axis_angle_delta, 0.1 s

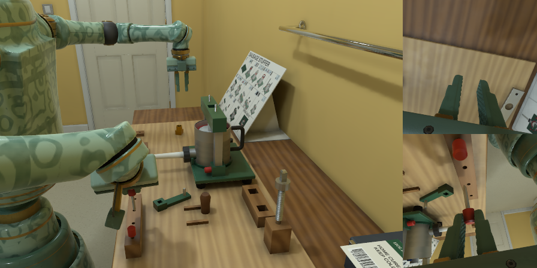R 352 -257 131, 0 68 -73, -100 -5 -4, 14. L 524 398 159, 1 0 -100, 100 -3 1, 22. Base. Camera 412 -822 485, 14 91 -39, 99 -15 -1

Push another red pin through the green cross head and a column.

right position: 1.1 4.2 0.6; rotation: -0.58 -0.57 0.58 14.3; gripper: 0.0
left position: 0.0 0.1 -0.1; rotation: -0.71 0.70 0.04 0.1
base: 0.0 0.0 0.0
